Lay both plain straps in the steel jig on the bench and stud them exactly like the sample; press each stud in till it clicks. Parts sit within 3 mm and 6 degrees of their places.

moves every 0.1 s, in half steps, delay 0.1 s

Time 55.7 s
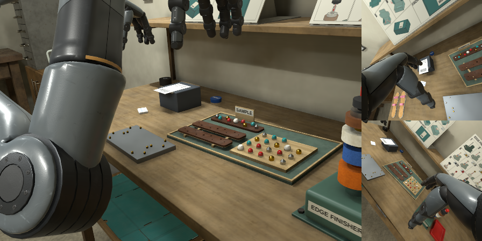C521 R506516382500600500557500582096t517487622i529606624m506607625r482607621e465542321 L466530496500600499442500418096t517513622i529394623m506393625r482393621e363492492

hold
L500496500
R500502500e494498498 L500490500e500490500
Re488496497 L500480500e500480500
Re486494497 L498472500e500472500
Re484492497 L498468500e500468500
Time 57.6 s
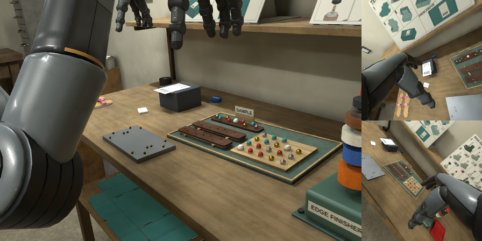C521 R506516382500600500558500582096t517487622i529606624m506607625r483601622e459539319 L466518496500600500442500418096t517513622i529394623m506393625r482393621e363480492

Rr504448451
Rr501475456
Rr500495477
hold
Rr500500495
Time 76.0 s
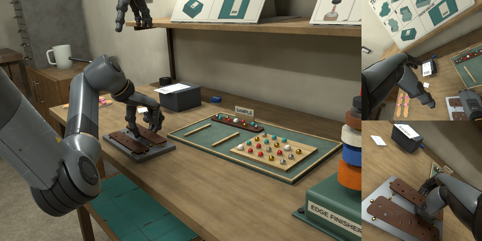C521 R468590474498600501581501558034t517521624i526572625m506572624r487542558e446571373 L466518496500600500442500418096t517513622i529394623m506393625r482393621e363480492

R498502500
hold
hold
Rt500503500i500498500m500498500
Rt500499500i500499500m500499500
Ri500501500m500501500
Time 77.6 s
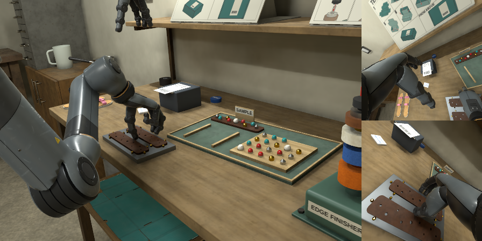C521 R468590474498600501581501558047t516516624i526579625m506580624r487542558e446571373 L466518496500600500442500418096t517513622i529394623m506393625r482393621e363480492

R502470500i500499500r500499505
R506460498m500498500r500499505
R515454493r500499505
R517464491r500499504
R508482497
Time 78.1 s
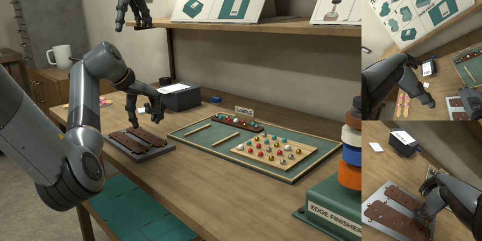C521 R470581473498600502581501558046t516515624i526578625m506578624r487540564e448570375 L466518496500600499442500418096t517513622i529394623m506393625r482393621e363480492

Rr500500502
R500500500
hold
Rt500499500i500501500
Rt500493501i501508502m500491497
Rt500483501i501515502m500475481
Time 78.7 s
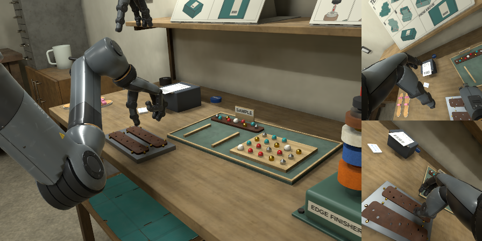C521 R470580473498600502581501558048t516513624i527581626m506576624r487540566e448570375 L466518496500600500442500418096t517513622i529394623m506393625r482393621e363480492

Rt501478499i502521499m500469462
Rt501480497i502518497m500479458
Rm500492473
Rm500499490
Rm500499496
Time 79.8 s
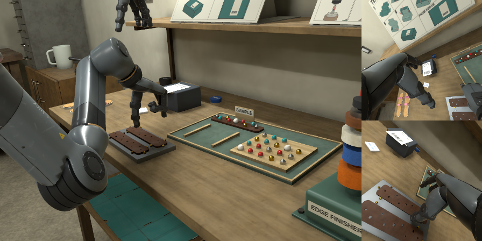C521 R475580471498600501580501561051t517502623i528595625m506544575r487540566e449569374 L466518496500600499442500418096t517513622i529394623m506393625r482393621e363480492

R562500477500490498500t500512486i499488487
R564500475500490500500t500511489i499488486e524484470
R564500475500490500500t500510494i499489491
R564500475500490498500t500509499i499490497
R562500475500490498500t500511500i499489500
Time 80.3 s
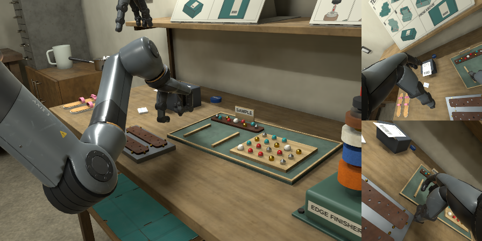C521 R492580465498600501573501568022t517520608i526574609m506544575r487540566e455566366 L466518496500600499442500418096t517513622i529394623m506393625r482393621e363480492

R562500475500490500500t500499500i500499500
R564498475500490500500t500495500i500499500
R564498475500490498500t500498500i500496500
R564500475500490498500t500503500
R562500475500492500500t500505500
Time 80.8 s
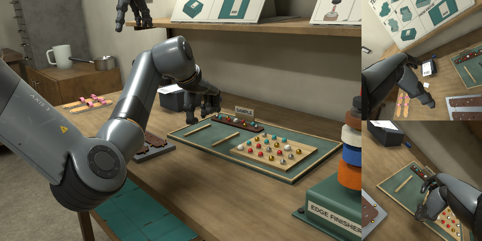C521 R512580457499600500565500576015t518523608i526565609m506544575r487540566e461561360 L466518496500600499442500418096t517513622i529394623m506393625r482393621e363480492

R562498477500490500500t500505500
R564500477500490498500
R562502475500490498500
R562502475500490498500t500500499i500497499m500500499
R562508477500490498500t500499500i500500499m500501500
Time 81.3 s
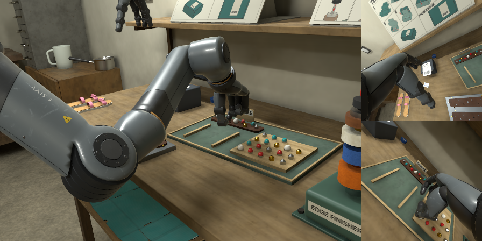C521 R529580451500600500558500582009t518528608i525563609m506544575r487540566e467555359 L466518496500600500442500418096t517513622i529394623m506393625r482393621e363480492

R558518476500490500500t500499499i500500499m500500501
R541528483500490500500t500501500i500501500m500500501
R523534492500490498500
R508532495500492498500
R502524498500494500500
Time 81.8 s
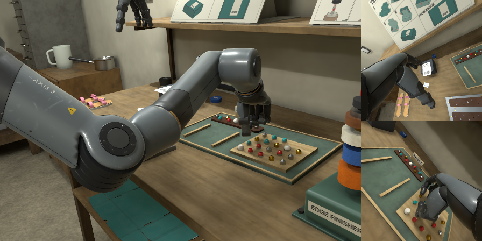C521 R539588447500600500550500587009t518528608i525563608m506544575r487540566e469553359 L466518496500600500442500418096t517513622i529394623m506393625r482393621e363480492

R500512500
hold
R498500500
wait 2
R496506500
R494516500
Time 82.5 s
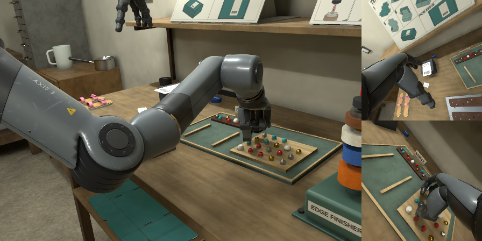C521 R539589447500600500548500587009t518528608i525563608m506544575r487540566e468554359 L466518496500600500442500418096t517513622i529394623m506393625r482393621e363480492

R494522500
R498524498
R500520500
R500512500
R500506500
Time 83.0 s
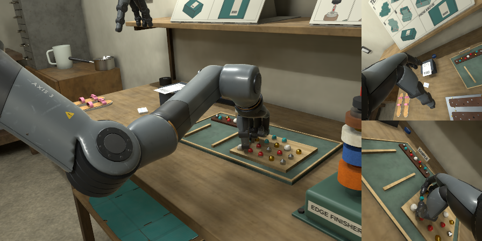C521 R538595447500600500548500587008t518529607i525563608m506544575r487540566e467555360 L466518496500600500442500418096t517513622i529394623m506393625r482393621e363480492

hold
hold
R500498500i500501501
R500492500t499500501
R500492500
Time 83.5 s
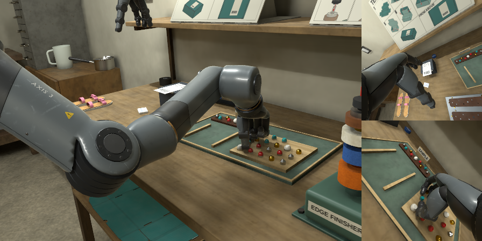C521 R538594447500600500548500587009t518529607i525564609m506544575r487540566e467555359 L466518496500600500442500418096t517513622i529394623m506393625r482393621e363480492

Rt500503500i500497500
R498500500t500505500i499494500
R500504500
Ri499494500
Rt500502500i499494500
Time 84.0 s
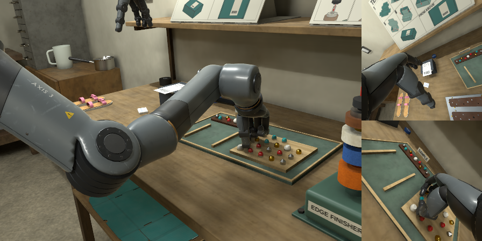C521 R538594447500600500549500587002t517533608i525558609m506544575r487540566e467555359 L466518496500600500442500418096t517513622i529394623m506393625r482393621e363480492

Rt500498499i500499499
Rt501501498i500498497m500500498r500500499
Rt501504497i500496496m500500497r500500497
Rt501505497m500500497
Rt501506498i500494497m500500497r500500497
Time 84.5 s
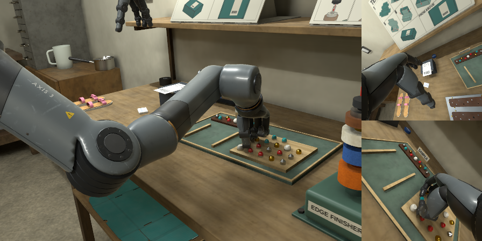C521 R538594447500600500548500587001t517533607i525556608m506544573r487540564e467555360 L466518496500600499442500418096t517513622i529394623m506393625r482393621e363480492

Rm500500497r500500497
Rm500500497r500500497
Rt501503499i500495498m500500497r500500497
R500498500t501501500i500497499m500500497
R500492500m500500497r500501499
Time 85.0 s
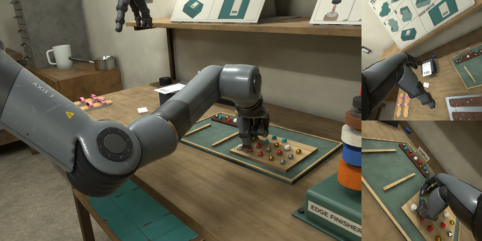C521 R538594447500600500548500587000t517533607i525557609m506544569r487540560e467555360 L466518496500600500442500418096t517513622i529394623m506393625r482393621e363480492

R498482500t500501500m500500499
R494472502
R486466503
R459470511500504498500t501503499i500496498m500500501r500500501
R432480519500510498500
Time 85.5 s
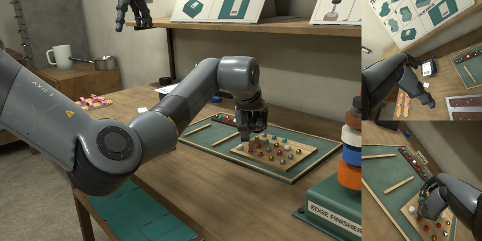C521 R536589447500600500549500587001t517533607i525556609m506544567r487541559e468554359 L466518496500600500442500418096t517513622i529394623m506393625r482393621e363480492

R416492524502514500500
R412496525502516500500t501504499i500496498r500500499
R412500523500518500500i500495498m500500499r500501499
R414500523500518498500t501505498i500495497m500501498r500501498
R414500525502518498500t501506498i500494496m500500497r500501498
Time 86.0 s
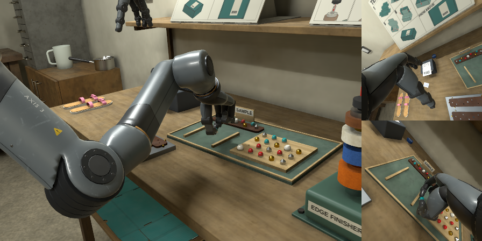C521 R513586454502600501561498579001t517533607i525556609m506544567r487542559e457563356 L466518496500600499442500418096t517513622i529394623m506393625r482393621e363480492

R414500525502518500500i500493496m500501498
R414500523502518500500m500500498
R414500523500518498500r500500499
R414504523500518498500m500500499
R420508524502518500500
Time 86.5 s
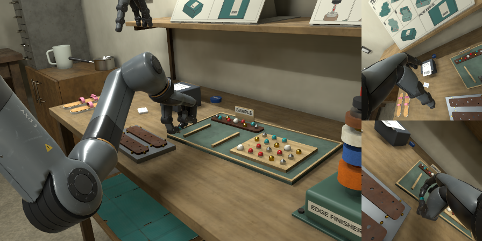C521 R492586459503600502573496568001t517533607i525556609m506545564r486543557e449569359 L466518496500600500442500418096t517513622i529394623m506393625r482393621e363480492

R443516516502514500500
R469522508500510500500
R488516503
R498504502500502500500t501504499i500495497
Rt501503500i500497498m500500501r500500501
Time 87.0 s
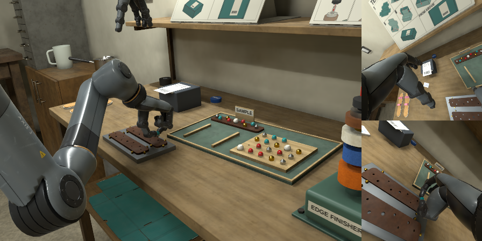C521 R479590463504600503581495559001t517533607i525556609m506545563r486542557e442573363 L466518496500600500442500418096t517513622i529394623m506393625r482393621e363480492

R500500500m500500502r500500502
Rt501504499i500496498m500499503r500499502
R500506500i500495497m500500501r500500501e506498496
R500512500r500500499
R500514500m500500499
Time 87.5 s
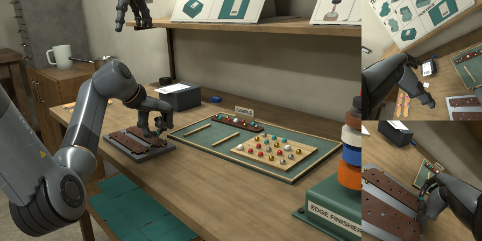C521 R479591463504600503581495558001t517533608i525556610m506544566r487542558e443573362 L466518496500600500442500418096t517513622i529394623m506393625r482393621e363480492

R500514500m500500499
R498508500
Rt501506498i500494497m500500499r500501499
R500506500i500493496
Rt501507497i499492495
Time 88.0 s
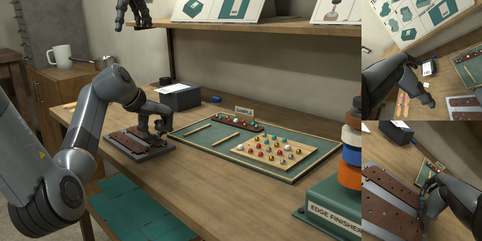C521 R478593463505600503581495558001t517533608i525556609m506545564r486543557e442573362 L466518496501600500442500418096t517513622i529394623m506393625r482393621e363480492

hold
Rt501504498i500495497m500501499
hold
hold
hold
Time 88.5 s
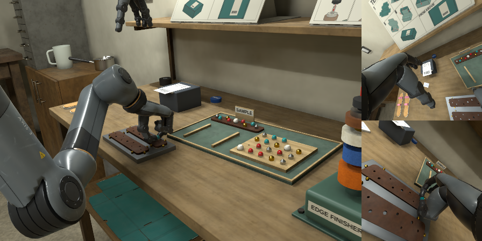C521 R478593463504600503581495558001t516533607i525556609m506545563r486543557e442573362 L466518496500600500442500418096t517513622i529394623m506393625r482393621e363480492

R500504498
R500508498
R500508498
Rt501506499i499494497
Rt501507498i499493496
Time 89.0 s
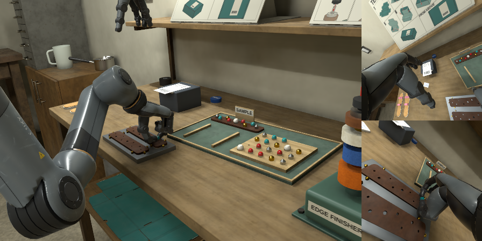C521 R478594463505600503581494558001t517533607i525556609m506545563r486543557e442573361 L466518496500600500442500418096t517513622i529394623m506393625r482393621e363480492

R500506498i499492496
Rt501506498i499494497
R500502498t501502499i500498499
R500498500t500499500i500501500
R500496500t500498500i500501500
R500494500t500498500i500502500
R500488500t500497500i500503500
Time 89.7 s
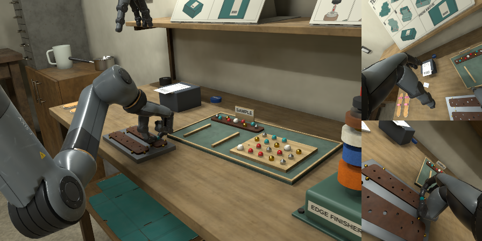C521 R478593463504600503581495558004t516531607i525557609m506545563r486543557e442573362 L466518496500600499442500418096t517513622i529394623m506393625r482393621e363480492

R500482500t500496500i500506500m500499502r500499502
R508474499500496500500t500498500m500499506r500499505
R520470496498492500500m500498507r500499505
R553478486498488502500t501501500m500499507r500499505
R584486480500486502500i500501500m500500506r500499505
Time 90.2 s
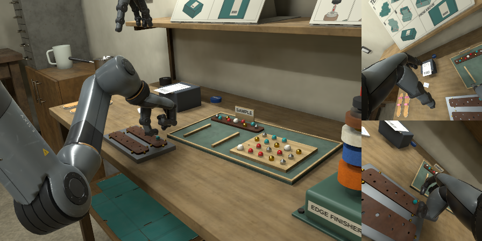C521 R484587462504600502578496563008t517528607i525563609m506543570r487542562e446571362 L466518496501600499442500418096t517513622i529394623m506393625r482393621e363480492

R598494478500486502500r500499504
R600498476498486500500
R600498476498484500500m500500501
R600498476500484502500r500500501
R598500476500486500500
